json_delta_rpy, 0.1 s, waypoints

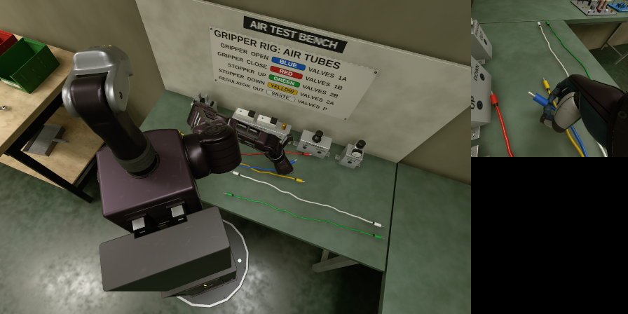R 157 -474 65, 35 -40 -85, -94 -14 -32, 0, tips 15 29 91, 16 46 92, 5 37 54, -8 34 48, -18 34 44. Base. Camera -220 -101 1046, 44 -16 -89, -33 -95 1

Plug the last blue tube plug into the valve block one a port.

{"arm": {"position": {"x": 2.9, "y": 9.6, "z": 1.4}, "rotation": {"roll": -1.7, "pitch": -1.2, "yaw": 5.0}, "thumb": {"thumb_x": 0.0, "thumb_y": 6.0, "thumb_z": -3.0}, "index": {"index_x": 0.5, "index_y": -4.0, "index_z": -1.8}, "middle": {"middle_x": 0.0, "middle_y": 0.0, "middle_z": -0.1}, "ring": {"ring_x": 0.0, "ring_y": 0.1, "ring_z": -0.2}, "little": {"little_x": 0.2, "little_y": 0.1, "little_z": 0.1}}, "base": {"forward": 0.1, "left": 0.3, "turn_left": 0.0}}
